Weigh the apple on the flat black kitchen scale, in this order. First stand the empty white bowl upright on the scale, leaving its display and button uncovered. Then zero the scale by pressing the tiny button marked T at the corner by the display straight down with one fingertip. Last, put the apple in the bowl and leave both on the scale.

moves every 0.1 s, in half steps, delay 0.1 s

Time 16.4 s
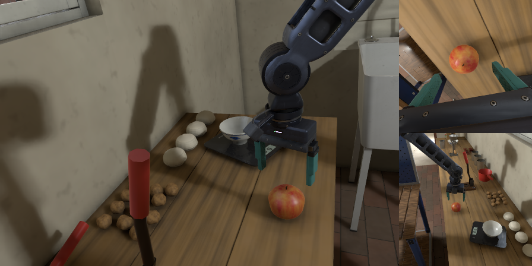C528 R531604385500600500424500565100e619457374

hold
R501518497
R502538496
R501566494
R502582496
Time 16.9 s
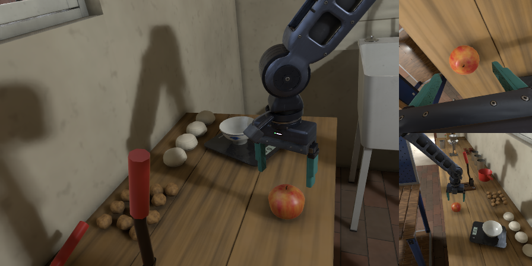C528 R531605384500600500424500565100e618457374

R502582496e455538519
R501568497
R501544497
hold
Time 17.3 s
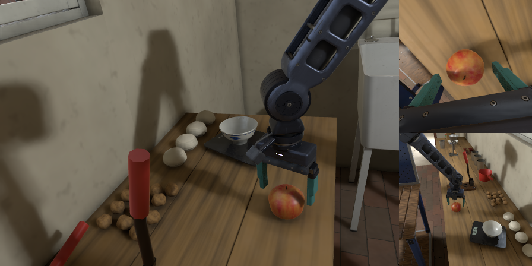C528 R531617384500600500424500565100e612463377

hold
R500502500500500500461
hold
hold
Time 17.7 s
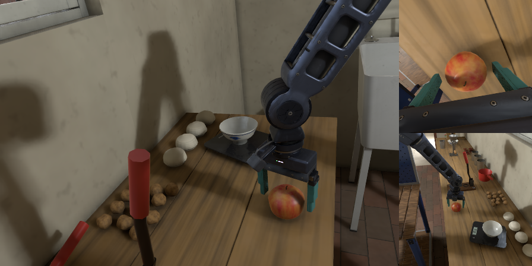C528 R531620383500600500424500565100e610464377

hold
hold
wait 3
R499482503
R499462506
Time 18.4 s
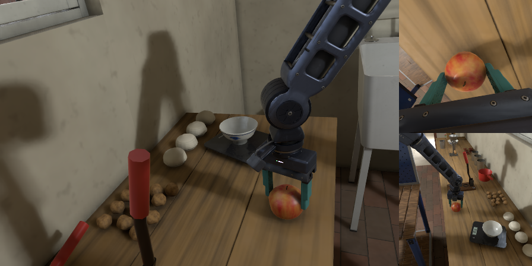C528 R531620383500600500424500565074e610464378

R495430518
R491410534
R487404564
R482412593
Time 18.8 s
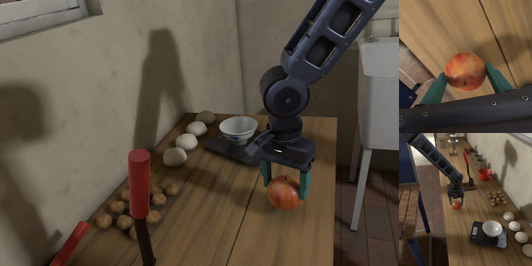C528 R531612385500600500424500565074e614461377

R475436619
R473458634
R470474641e502530565
R471482646
